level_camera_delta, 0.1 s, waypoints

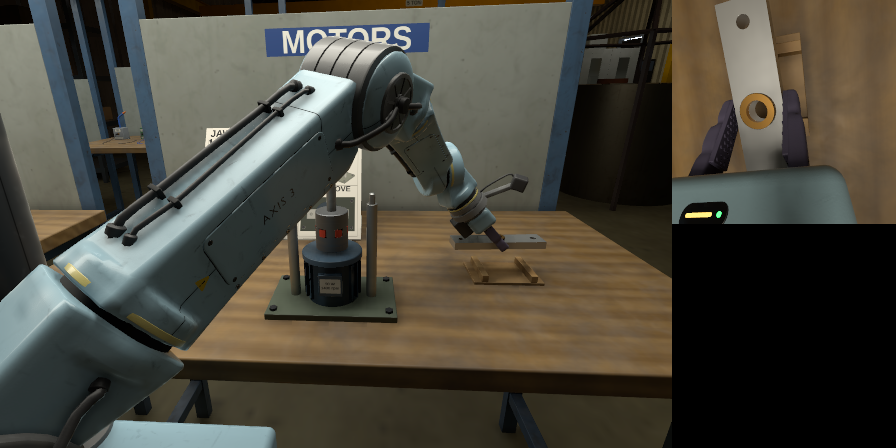R 302 285 664, 67 74 -1, -3 1 -100, 40. Base. Camera 364, -1 34 94, 100 2 0

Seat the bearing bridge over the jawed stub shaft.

R422433484500501500460 B500500500
